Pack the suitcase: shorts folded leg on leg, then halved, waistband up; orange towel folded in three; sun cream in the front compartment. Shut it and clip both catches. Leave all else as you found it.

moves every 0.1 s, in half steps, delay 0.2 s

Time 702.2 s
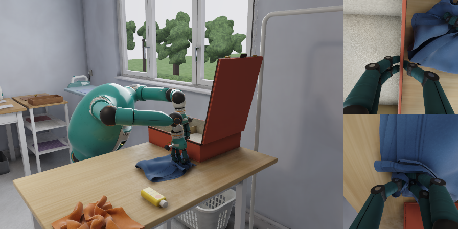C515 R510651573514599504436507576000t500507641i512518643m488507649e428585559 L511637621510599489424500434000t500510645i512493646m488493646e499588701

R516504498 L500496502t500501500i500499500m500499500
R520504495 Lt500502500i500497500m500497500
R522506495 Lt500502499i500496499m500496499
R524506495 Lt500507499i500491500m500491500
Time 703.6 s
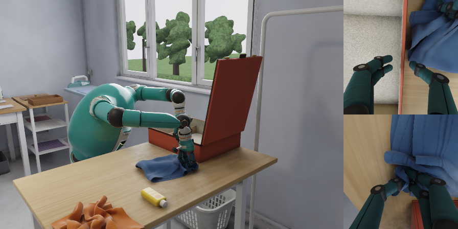C515 R519653571515599504436507576000t500507641i512518643m488507649e436588563 L511637621510599489424500434035t500527645i512475646m488475647e499588701

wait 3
Rt500513490i500494498m500475486
Rt500496499i500499501m500492494
Rt500477504i500506503m500511498
Rt500471505i500508503m500518498
Rt500467505i500509502m500521499
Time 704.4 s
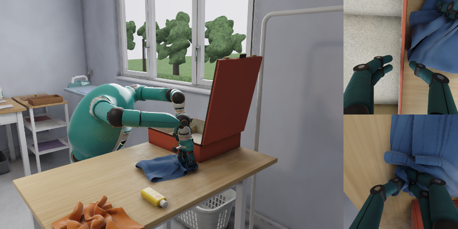C515 R518653571515599504436507576000t500502640i512518645m488508647e436588562 L511637621510599489424500434035t500527645i512475646m488475647e499589701

Rt500481502i500507502m500513500
Rt500493500i500505501m500505500
Rt500500501
Rt500501500i500501500
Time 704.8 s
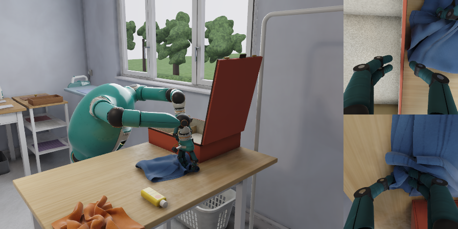C515 R518653571515599504436507576037t500472645i512526647m488526646e436588562 L511637621510599489424500434035t500527645i512475646m488475647e499589701

Rt500505499i500495499m500497500
Rt500509497i500492498m500494499
Rt500507498
hold
R500500500t500500501i500498500m500499500
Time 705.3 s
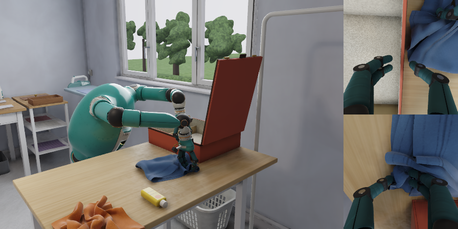C515 R518653571515599504436507576024t500479644i512521645m488521646e436588562 L511637621510599489424500434035t500527645i512475646m488475647e499589701

Rt500498501i500500501
hold
Rm500501501
hold
Rt500499501
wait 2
R510488504e510490506 L500482500
R522472507 L500462500
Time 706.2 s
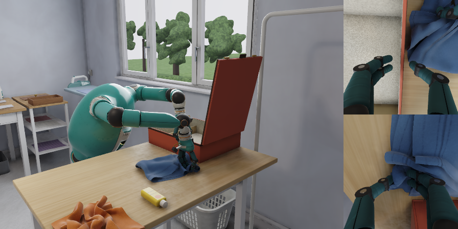C515 R518653571515599504436507576026t500477645i512520646m488521646e436588562 L511637621510599489424500434035t500527645i512475646m488475647e499589701

R530456511 L500446502
R528450509500498500500 L500438500
R514446506498488502500t500496500i500505500m500504500 L498442502
R496448500496476504500 L494454502
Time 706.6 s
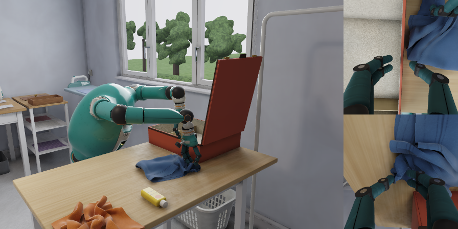C515 R524643573514599504434506575026t500477645i512520646m488521646e441585566 L511625621510599489424500435035t500527645i512475646m488475647e498583700

R482450497496470506500 L490460504498500498500
R474450493496468506500 L486464506496500498500
R466452493496468506500 L484468508498500498500
R460454491496468508500 L482472511498500498500
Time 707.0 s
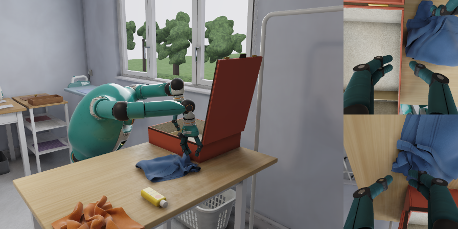C515 R521633573510599504421506561034t500474645i512525646m488525646e441580566 L509617622511599487424500435035t500527645i512475646m488475647e498578702

R456456491496468508500 L480474511498500498500
R454458493496468506500 L480476511498500498500
R452460493496468506500 L480478511498500498500
R454464495496468508500 L482480509498500498500
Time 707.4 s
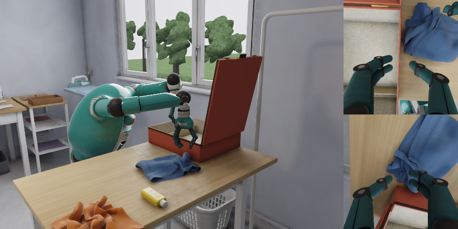C515 R511623571504600502408503539034t500473645i512525646m488525646e435576564 L506611624512598486424500435035t500527645i512475646m488475647e499575704

R456468499494468506500 L484480508
R454470499492468502500 L486482508498500500500
R452472501490470500500 L486482508
R450474503490470500500 L486484506498500498500
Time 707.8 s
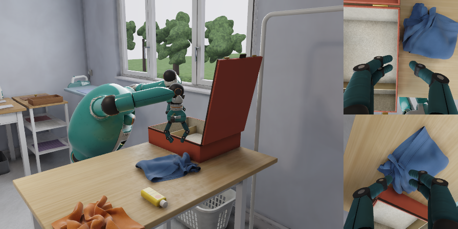C515 R500616570501600498401501515034t500473645i512525646m488525646e428573561 L502607626514598484424500435035t500527645i512475646m488475647e500573706

R450476505492468500500 L488484506
R446476508492468500500 L488486508
R444478510492468500500 L488486508e500484512
R444480512492470500500 L488488506498500498500e500480512
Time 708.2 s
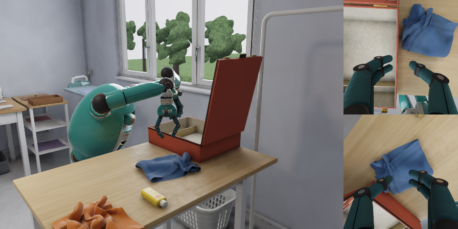C515 R489610571503600491400502491034t500473645i512525646m488525646e418570559 L499603628515597483424500434035t500527645i512475646m488475647e500571708

R448484511492472500500 L490490506e500484510
R452488509494476500500 L490494504
R464490507496482500500 L494494504
R476494505496488502500 L496498502
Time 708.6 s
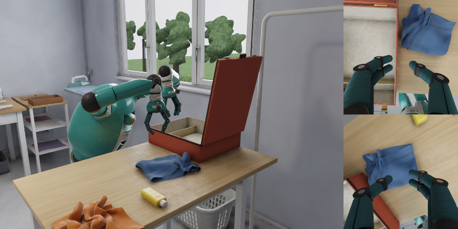C515 R478606573506599485405501470034t500473645i512525646m488525646e407569557 L497601629516597482424500434035t500527645i512475646m488475647e500567709

R488498502498494502500
L500500500
hold
hold
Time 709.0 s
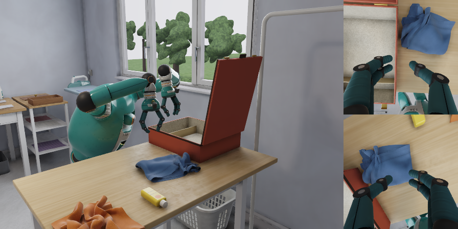C515 R474606574507598484407500464034t500473645i512525646m488525646e404568557 L496601629515597482424500434035t500527645i512475646m488475647e500567710

B501501496
B502504483
L500500500 B505507465
R500500502 B508510450
B509513440
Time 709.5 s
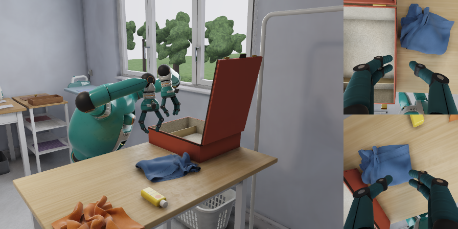C515 R471606572506598484405500468034t500473645i512525646m488525646e398569558 L495601627515597482422500437035t500527645i512475646m488475647e502567705

B509514437
B509513440
B508510449
B506507463
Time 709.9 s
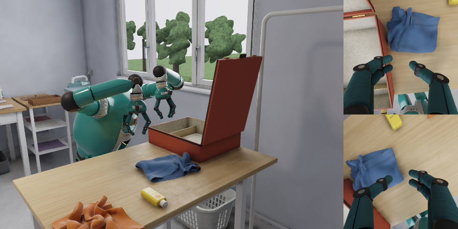C515 R453606564503598483401500485034t500473645i512525646m488525646e378569564 L486601614511597480412500452035t500527645i512475646m488475647e507567689

B503504481
hold
hold
hold
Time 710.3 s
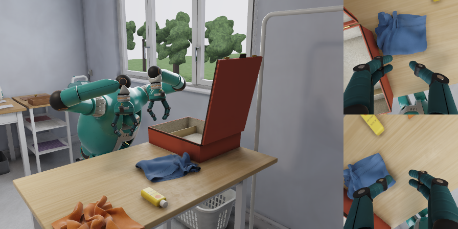C515 R443606561501598483400500495034t500473645i512525646m488525646e371569567 L480601607509597479408500461035t500527645i512475646m488475647e508567682

hold
hold
hold
R500492500 L500492500
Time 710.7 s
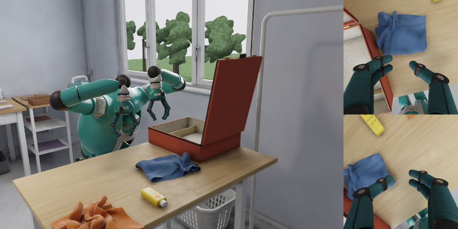C515 R443606561501598483400500495034t500473645i512525646m488525646e371569566 L480601607509597478408500460035t500527645i512475646m488475647e508567683

R500478500499500498500e503494497 L498476501499500498500e495474504
R498460501e502484495 L496458501e492450507
R498448501e505472496 L498446501e489438510
R499444503e508470497 L501446502500500500500e487440511
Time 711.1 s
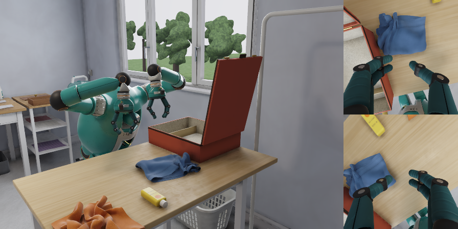C515 R442599561502598482400501495034t500473645i512525646m488525646e371567566 L480593607510597478408501460035t500527645i512475646m488475647e507561683

R500448500e508474499 L501448502e488444508
R500462500500500500500e506478500 L500462500e490454508
R502474499e506484498 L501474497e490464508
R501488497501500502500e504486499 L503488497501500502500e492470507
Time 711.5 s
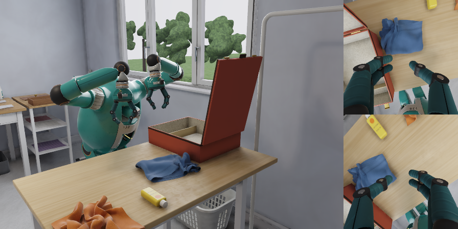C515 R442589562502598482400501495034t500473645i512525646m488525646e373561566 L480584608510597478408501461035t500527645i512475646m488475647e504549685

R502502499e504496499 L502502499
R502508499e503508497 L502510499
hold
hold
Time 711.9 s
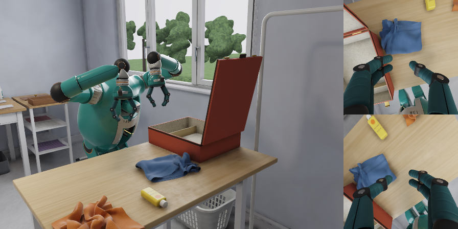C515 R443589561501599483400500495034t500473645i512525646m488525646e374560565 L481584607509597479408500460035t500527645i512475646m488475647e504546686

L498496501500500500500
E493502
E471508
E444514
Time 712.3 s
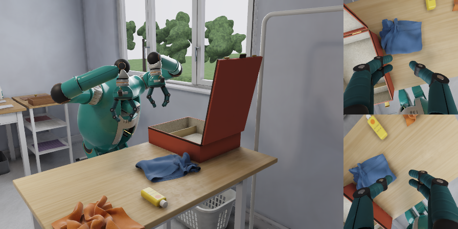C515 R443588561501598483400500495034t500473645i512525646m488525646e374560565 L481583607509597478408500460035t500527645i512475646m488475647e503546686

E426518
E430517
E454512
hold
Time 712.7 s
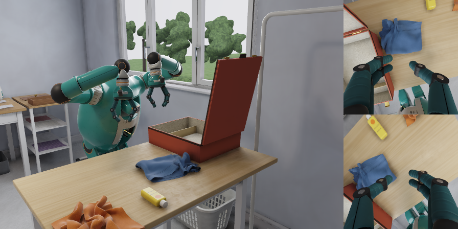C515 R443588561501598483400500495034t500473645i512525646m488525646e374560565 L480583607509597478408500461035t500527645i512475646m488475647e503546686

hold
hold
hold
hold
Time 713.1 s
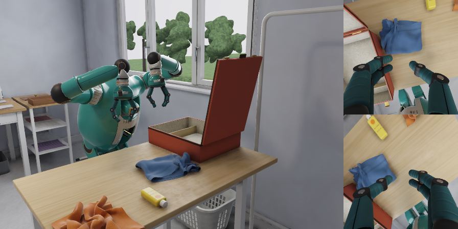C515 R443588561501598483400500495034t500473645i512525646m488525646e374560565 L480583607509597478408500461035t500527645i512475646m488475647e503546686

hold
R500504503500494500500t500495500i500505500m500505500 L503504503502504499500t500504500i500495500m500495500
R501508504500486503500e493492501 L508508506503510497500
R501514507500476503500e489486506 L512514508503516497500
R499516508498470501500t500499500 L515518509503520497500i500499500
R499522511500468503500 L516524510505522496500
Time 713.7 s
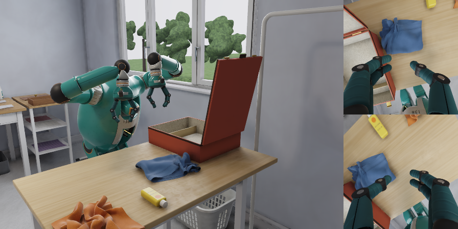C515 R443589562502598482401499487042t500469645i512529646m488529646e372558566 L481584608510597479406502465042t500530645i512471646m488471647e505546687

R502518509500468503500 L516516510503522495500
R502522509500466503500 L515524511503522495500
R502522512500466503500 L515526509505522496500
R502522512500468503500 L514524507505520496500
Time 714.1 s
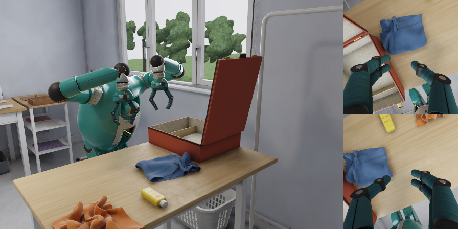C515 R443595564504598483408497460044t500469645i512530646m488530646e370559566 L485590611509598480402506484044t500531645i512470646m488470647e508550689

R502524512500468503500 L514526507505520496500
R503524513498468501500 L512526508503522495500
R505524512498468501500 L512528508503522495500
R505526512500466503500 L511528507506522495500
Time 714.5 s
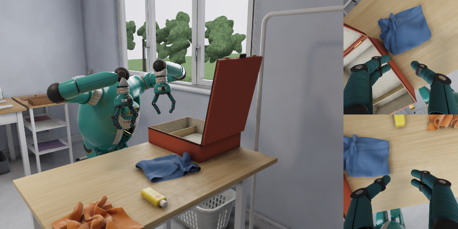C515 R444599567506598483419495441044t500469645i512530646m488530646e369560566 L488595612509598482400509498044t500531645i512470646m488470647e510553691

R505526512500466503500 L509528505506522495500
R503526513500468503500 L509530505505522496500
R503528513500468503500 L509530505505522496500
R506528513498468501500 L508530504505520496500
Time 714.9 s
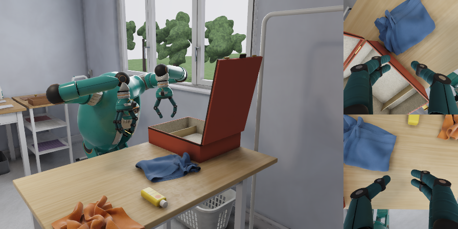C515 R445606570508598484439492421044t500469645i512530646m488530646e368562566 L490602614510598484402512517044t500531645i512470646m488470647e512556692

R506528513498468501500 L505532503503522495500
R504528515500468503500 L505534503503522495500
R504530515500466503500 L507532502505520496500
R506530513500466503500 L503532500505522496500
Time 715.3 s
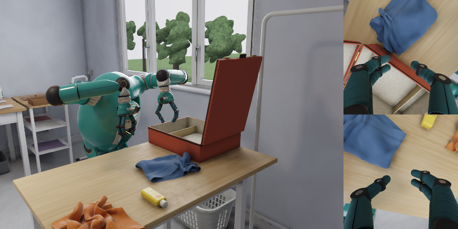C515 R446612573510598485461490408044t500469645i512530646m488530646e368564566 L492609615511598485407515534044t500531645i512470646m488470647e513560692

R506530513498468504500 L502534499505522496500
R506530513497468503500 L502534499502522496500
R507530515495468504500 L502534499502520496500
R506532516495468504500 L503538500502520496500
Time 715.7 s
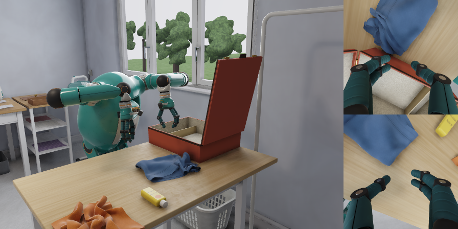C515 R447618575511599487482489402044t500469645i512530646m488530646e369567565 L492615615511599487413516547044t500531645i512470646m488470647e514563692

R507534515495468504500 L502540499500520497500
R508534516494468505500 L502540499500520497500
R510536518494468505500 L502540499500520497500
R510536518495468504500 L502542499500520497500
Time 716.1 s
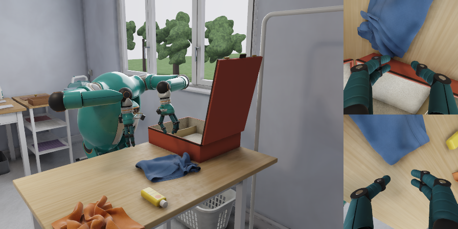C515 R449626579511598485511484402044t500469645i512530646m488530646e372571564 L493625614512598485423518562044t500531645i512470646m488470647e514568692

R508538519495468504500 L502544499500520497500
R511538520495468504500 L500546500501520494500
R511538520494470505500 L499544498499520496500
R510534518494472505500 L500540497500518497500
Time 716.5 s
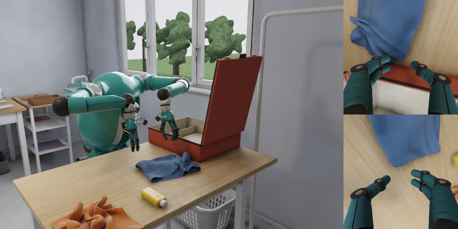C515 R451633583511598484532481407044t500469645i512530646m488530646e376577564 L493633614512598484433519572044t500531645i512470646m488470647e515573693

R509530514495474504500 L502536499500516497500
R506524511498480501500 L502528499502512499500
R504516507498488501500 L500520500502508499500
R501508504498494501500
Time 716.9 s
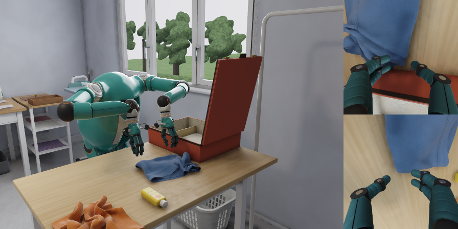C515 R453641586512598483552479417044t500469645i512530646m488530646e379582564 L493642614512598483444520580044t500531645i512470646m488470647e515577693

hold
hold
hold
R502506499 L502506499
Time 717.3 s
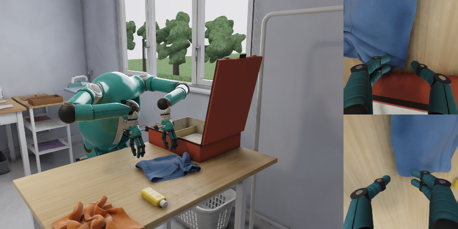C515 R453642587511598483554479419044t500469645i512530646m488530646e380582564 L493643614512598483445521581044t500531645i512470646m488470647e515577692

R502512496 L502514499
R503520495 L502522499
R505526493 L500526497
R505528493500498500500 L500528497
R504526492 L500528497498498501500
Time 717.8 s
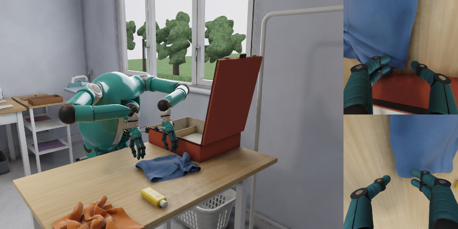C515 R454647586511598483554479419044t500469645i512530646m488530646e380585564 L493648613512598483445521581044t500531645i512470646m488470647e514580692

R502524493 L502526496
R503522495 L503522497
R502518496502498499500 L502516499
R500512497 L499510498
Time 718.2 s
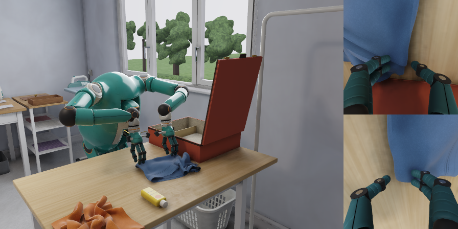C515 R455652584511598483555479419044t500469645i512530646m488530646e380587564 L494653613511598483444521580044t500531645i512470646m488470647e513583692

Ri500500501 L499506498
R502502499 L500502500
hold
hold
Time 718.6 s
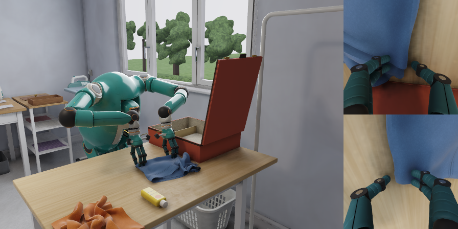C515 R455653584512598483556480420044t500469645i512530646m488530646e380588564 L493655612511598483444521581044t500531645i512470646m488470647e513584692

Ri500501500
hold
Rt500504500i500496500m500496500 Lt500496500i500504500m500505500
Rt500505500i500495500m500495500 Li500505500
Rt500505500i500495500 Lt500496500m500505500
Rt500505500i500495500m500496500 Lt500496500i500505500m500505500
Rt500505500i500495500m500496500 Lt500496500i500505500m500505500
